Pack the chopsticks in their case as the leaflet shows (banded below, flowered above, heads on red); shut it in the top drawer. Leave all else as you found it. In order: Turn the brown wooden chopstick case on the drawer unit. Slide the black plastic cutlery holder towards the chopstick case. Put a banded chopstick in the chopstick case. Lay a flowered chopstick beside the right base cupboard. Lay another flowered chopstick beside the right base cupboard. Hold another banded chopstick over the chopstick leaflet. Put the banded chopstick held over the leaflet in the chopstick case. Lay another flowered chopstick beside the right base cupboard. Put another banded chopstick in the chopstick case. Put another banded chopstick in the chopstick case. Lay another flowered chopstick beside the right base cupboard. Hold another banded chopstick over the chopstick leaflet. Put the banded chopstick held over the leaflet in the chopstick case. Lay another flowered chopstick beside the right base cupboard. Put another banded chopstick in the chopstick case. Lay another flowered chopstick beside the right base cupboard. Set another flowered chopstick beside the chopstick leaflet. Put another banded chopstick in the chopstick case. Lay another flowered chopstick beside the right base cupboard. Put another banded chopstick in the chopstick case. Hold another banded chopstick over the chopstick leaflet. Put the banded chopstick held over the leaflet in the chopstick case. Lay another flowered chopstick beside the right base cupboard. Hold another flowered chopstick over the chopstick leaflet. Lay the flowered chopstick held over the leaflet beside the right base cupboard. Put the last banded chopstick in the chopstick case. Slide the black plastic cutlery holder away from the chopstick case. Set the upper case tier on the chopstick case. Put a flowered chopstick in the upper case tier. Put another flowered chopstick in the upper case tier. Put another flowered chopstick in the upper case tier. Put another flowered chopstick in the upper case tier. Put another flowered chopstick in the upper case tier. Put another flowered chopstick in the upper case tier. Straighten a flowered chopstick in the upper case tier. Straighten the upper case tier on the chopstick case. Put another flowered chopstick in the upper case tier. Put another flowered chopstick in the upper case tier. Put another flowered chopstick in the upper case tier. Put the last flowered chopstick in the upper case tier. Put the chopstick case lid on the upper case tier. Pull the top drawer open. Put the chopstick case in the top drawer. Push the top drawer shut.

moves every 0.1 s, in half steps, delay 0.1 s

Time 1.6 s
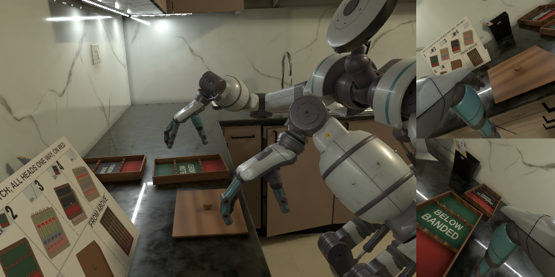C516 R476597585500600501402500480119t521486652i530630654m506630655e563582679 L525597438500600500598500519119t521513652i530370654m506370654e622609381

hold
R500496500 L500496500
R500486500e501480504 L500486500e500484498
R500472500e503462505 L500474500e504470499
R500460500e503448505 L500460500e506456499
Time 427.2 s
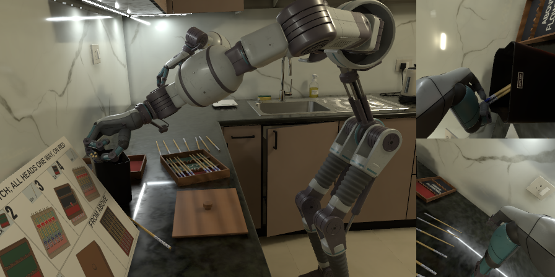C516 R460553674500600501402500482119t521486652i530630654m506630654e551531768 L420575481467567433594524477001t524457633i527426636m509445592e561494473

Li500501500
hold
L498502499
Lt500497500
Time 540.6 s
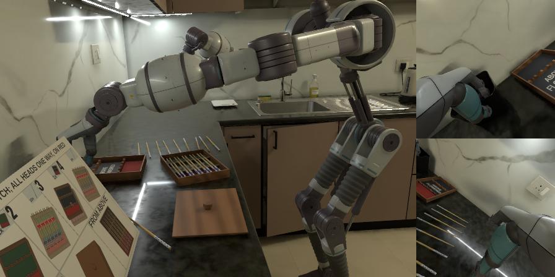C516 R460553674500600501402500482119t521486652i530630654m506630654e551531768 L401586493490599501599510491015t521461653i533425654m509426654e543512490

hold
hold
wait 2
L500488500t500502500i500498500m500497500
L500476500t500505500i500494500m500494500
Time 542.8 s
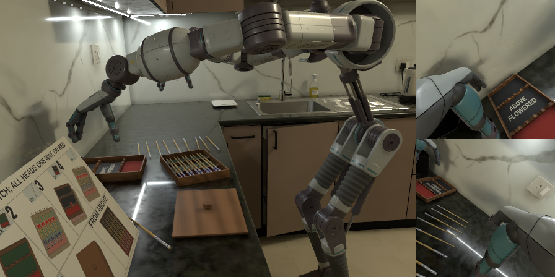C516 R460553674500600501402501482119t521486652i530630654m506630654e551531768 L403574537497600500600503495116t521510653i534374655m509374655e537494498

L504560567500498500500
L503554554
L501538532
L501526513
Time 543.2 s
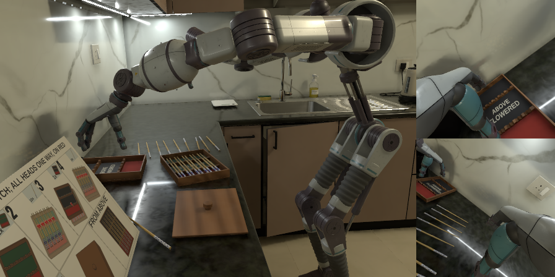C516 R460553674500600501402501482119t521486652i530630654m506630654e551531768 L404586551497600500600503496116t521510653i534374655m509374654e532498505

L501514498
L501508498
hold
L500504500
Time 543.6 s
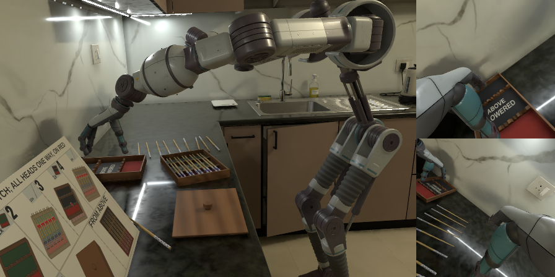C516 R460553674500600501402500482119t521486652i530630654m506630654e551531768 L404590553497600500600503496116t521510653i534374655m509374654e532500506

hold
hold
hold
L497534501e493516510
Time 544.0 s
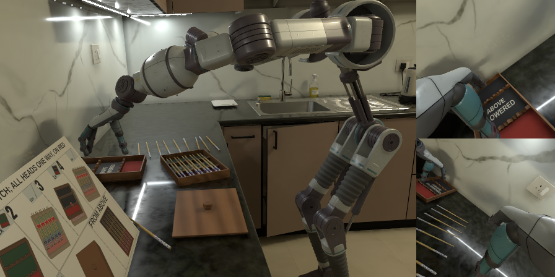C516 R460553674500600501402500482119t521486652i530630654m506630654e551531768 L404591553497600500600503496116t521510653i534374655m509374654e532500506

L496564502500502500500e492536516
L498572503e491540518
L494546501
L497530501
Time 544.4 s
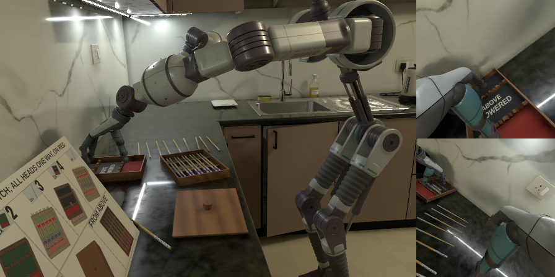C516 R460553674500600501402500482119t521486652i530630654m506630654e551531768 L404600553497600500600503495116t521510653i534374655m509374654e530506509

L501522498
L502516501
L502518501
L500516500
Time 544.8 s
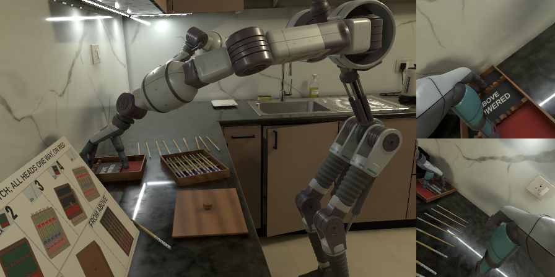C516 R460553674500600501402500482119t521486652i530630654m506630654e551531768 L404605553497600500600503495116t521510653i534374655m509374654e530509510

L498512499
hold
hold
hold
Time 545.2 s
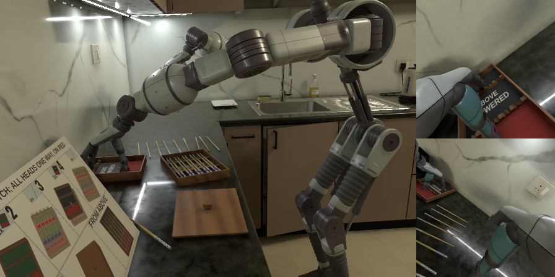C516 R460553674500600501402500482119t521486652i530630654m506630654e551531768 L403607553497600500600503495117t521511653i534374655m509374654e530510510

L500504500t500499501
L500502500
hold
Lt500499500
L500502500
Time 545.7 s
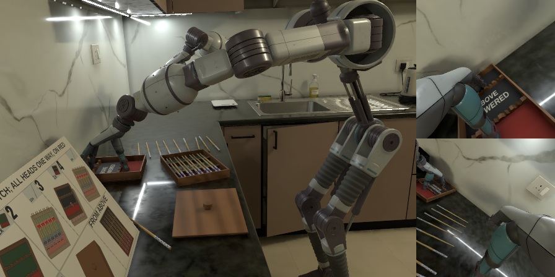C516 R460553674500600501402500482119t521486652i530630654m506630654e551531768 L403607553497600500600503495116t521511653i534374655m509374654e530510510

Lm501500501
Lt500496501i500501500m500502500
Lt500493501i500504500m500505500
Li500504500
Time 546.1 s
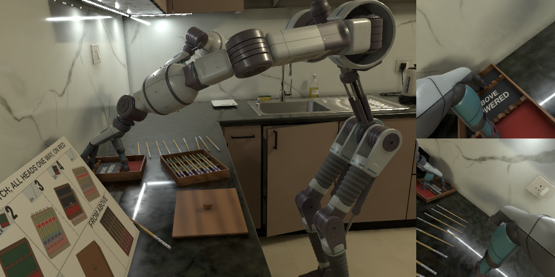C516 R460553674500600501402500482119t521486652i530630654m506630654e551531768 L404607553497600500600503495115t521510653i534375655m509374655e530510510

Lt500494500i500504500m500505500
Lt500494500i500499500m500505500
Lt500494500m500505500
Lt500493501m500505500
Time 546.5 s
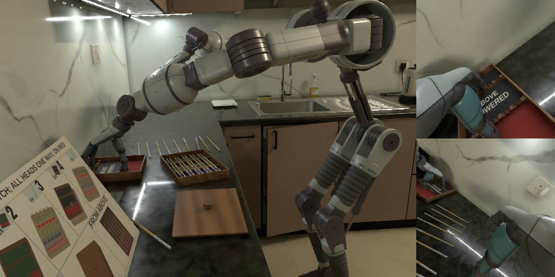C516 R460553674500600501402500482119t521486652i530630654m506630654e551531768 L404607553498600500600502495106t521505653i534377655m509380654e530510510

Lt500492501m500501500
Lt500492501
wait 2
Lt501493500
Lt501497500m500501500
Lt501487501i500505501m500506500
Lt501476501i499511502m500512500
Lt502465500i499516503m500517500
Li499514502
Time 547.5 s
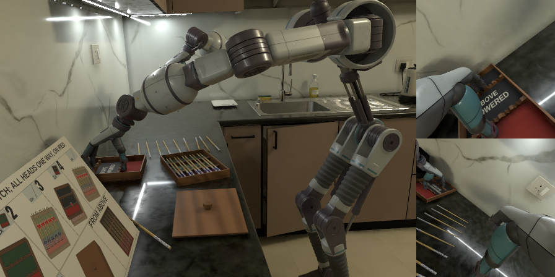C516 R460553674500600501402500482119t521486652i530630654m506630654e551531768 L404607553498600500600502495100t521500653i534378655m509382654e530510510

Lt501465499i499515502m500517499
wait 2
L498494499
L498484499
L498474499
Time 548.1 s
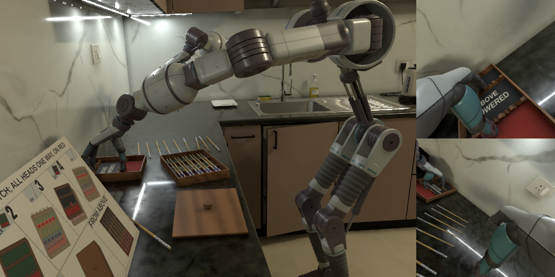C516 R460553674500600501402501482119t521486652i530630654m506630654e551531768 L404607553498600500600502495098t521499653i533379655m509382655e530510510

L502466501500502500500e503476492
L516464501498510496500e504476486
L531468501497518491500e511476479
L540472497496524488500e515480474
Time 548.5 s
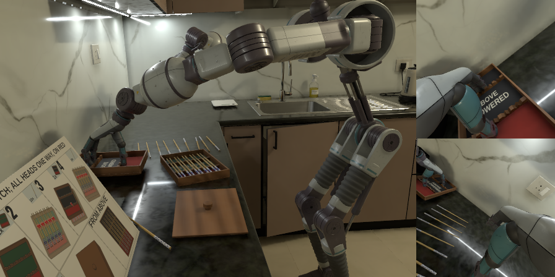C516 R460553674500600501402500482119t521486652i530630654m506630654e551531768 L406601553499600499600500491098t521499653i534379656m509382654e530506508

L546474499495528485500e515484474
L549478498495532485500e520492470
L550478499497534486500e520496470
L550480499499534487500e520500470
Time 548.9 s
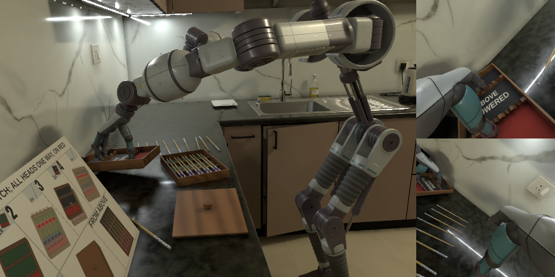C516 R460553674500600501402501482119t521486652i530630654m506630654e551531768 L415596552508600494595491471098t521499653i534379656m509382654e534503503

L549482498500534488500e521502471
L550486499502536489500e521508471
L549484498503536492500e521508471
L549488498504536493500e524512470
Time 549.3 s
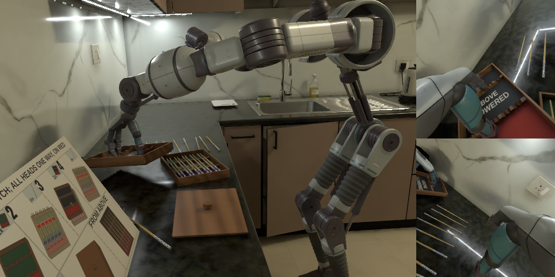C516 R460553674500600501402500482119t521486652i530630654m506630654e551531768 L426593552512599491584485448098t521499653i534379656m509382654e538503496

L547490497505536496500e523514472
L547490497507536497500e523516472
L546492499508536498500e525518473
L547496497507536500500
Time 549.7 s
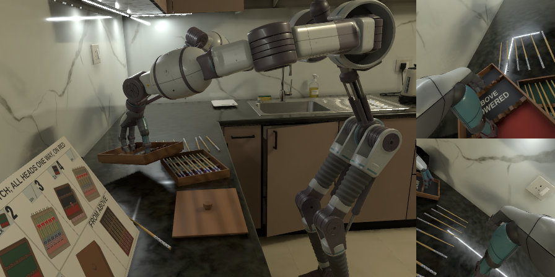C516 R460553674500600501402500482119t521486652i530630654m506630654e551531768 L435591551511599491568486428098t521499653i534379656m509382654e543505490

L545494496509534501500
L545496496509534504500
L546498499509534504500
L544498498511534505500
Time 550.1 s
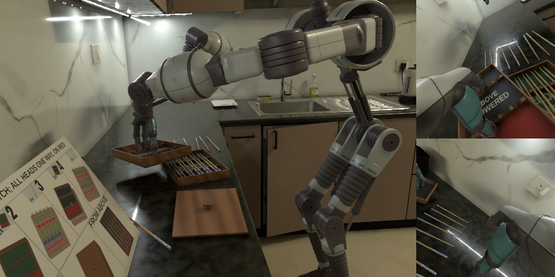C516 R460553674500600501402500482119t521486652i530630654m506630654e551531768 L444591551506600494548492413098t521499653i534379656m509382654e549510484

L543498497511534505500e527520477
L539502494510530507500e526518479
L533502497508524505500e520518484
L520506499507514504500e513516492
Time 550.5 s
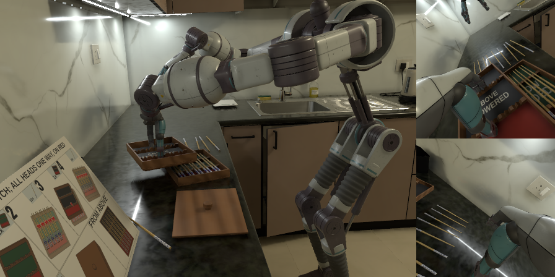C516 R460553674500600501402500482119t521486652i530630654m506630654e551531768 L452591550500600500528500404098t521499653i534380656m509382654e555515479

L509512501e503510499
L502514501
L500508500
L500504500
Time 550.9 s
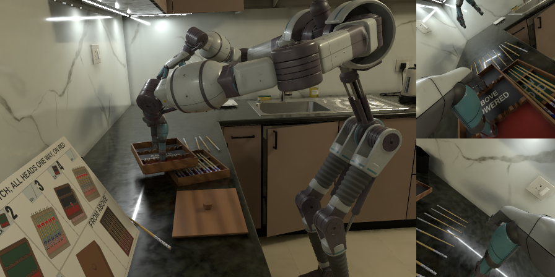C516 R460553674500600501402500482119t521486652i530630654m506630654e551530768 L454594550499600502524502403098t520499653i534380656m509382654e557517478

hold
hold
hold
hold
L530496505497500501500
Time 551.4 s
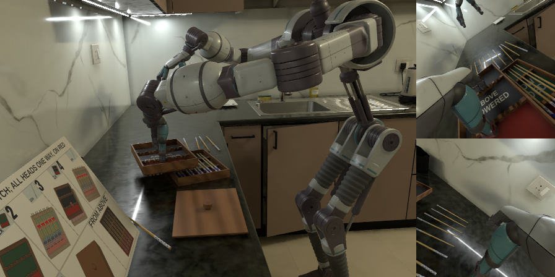C516 R460553674500600501402500482119t521486652i530630654m506630654e551530768 L454594550499600502524502403098t520499653i534380656m509382654e557517478

L557494511493500503500
L574490515492500505500e545476460
L576488516492500505500e543472463
L574490515493500503500e541476467
